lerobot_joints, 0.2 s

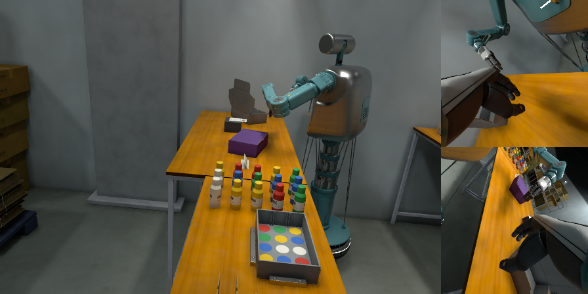R joints 34 41 -31 125 70 -78 -39, 398 -127 139, 28 5 -96, 2 100 5, 59, tips 15 10 124, 21 84 125, 4 84 126. L joints 42 62 -45 126 92 -59 -48, 366 160 140, 20 -14 -97, 6 99 -13, 20, tips 15 -29 125, 21 -64 125, 4 -64 125. Torso joints 376. Base. Camera -562 2072 658, 53 -77 -34, -81 -58 6
{"right_j1.pos": 34.2, "right_j2.pos": 40.7, "right_j3.pos": -30.8, "right_j4.pos": 125.3, "right_j5.pos": 70.2, "right_j6.pos": -78.3, "right_j7.pos": -39.3, "right_grip.pos": 62, "right_thumb_x.pos": 14.7, "right_thumb_y.pos": 9.7, "right_thumb_z.pos": 124.4, "right_index_x.pos": 21.4, "right_index_y.pos": 83.9, "right_index_z.pos": 125.1, "right_middle_x.pos": 4.1, "right_middle_y.pos": 84.4, "right_middle_z.pos": 125.5, "left_j1.pos": 41.9, "left_j2.pos": 61.5, "left_j3.pos": -44.9, "left_j4.pos": 126.4, "left_j5.pos": 91.6, "left_j6.pos": -59.0, "left_j7.pos": -47.5, "left_grip.pos": 21, "left_thumb_x.pos": 14.8, "left_thumb_y.pos": -28.8, "left_thumb_z.pos": 124.6, "left_index_x.pos": 21.0, "left_index_y.pos": -63.8, "left_index_z.pos": 125.1, "left_middle_x.pos": 4.0, "left_middle_y.pos": -64.5, "left_middle_z.pos": 125.3, "t1.pos": 375.7, "forward.pos": 0.0, "left.pos": 0.0, "turn_left.pos": 0.0}

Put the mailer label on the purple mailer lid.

{"right_j1.pos": 34.2, "right_j2.pos": 40.7, "right_j3.pos": -30.9, "right_j4.pos": 125.4, "right_j5.pos": 70.1, "right_j6.pos": -78.3, "right_j7.pos": -39.2, "right_grip.pos": 62, "right_thumb_x.pos": 14.8, "right_thumb_y.pos": 9.8, "right_thumb_z.pos": 124.4, "right_index_x.pos": 21.4, "right_index_y.pos": 84.0, "right_index_z.pos": 125.0, "right_middle_x.pos": 4.2, "right_middle_y.pos": 84.2, "right_middle_z.pos": 125.5, "left_j1.pos": 42.1, "left_j2.pos": 61.9, "left_j3.pos": -44.2, "left_j4.pos": 126.6, "left_j5.pos": 91.3, "left_j6.pos": -58.1, "left_j7.pos": -46.3, "left_grip.pos": 21, "left_thumb_x.pos": 15.2, "left_thumb_y.pos": -28.4, "left_thumb_z.pos": 124.1, "left_index_x.pos": 21.0, "left_index_y.pos": -63.8, "left_index_z.pos": 125.1, "left_middle_x.pos": 4.0, "left_middle_y.pos": -64.6, "left_middle_z.pos": 125.0, "t1.pos": 375.7, "forward.pos": 0.0, "left.pos": 0.0, "turn_left.pos": 0.0}
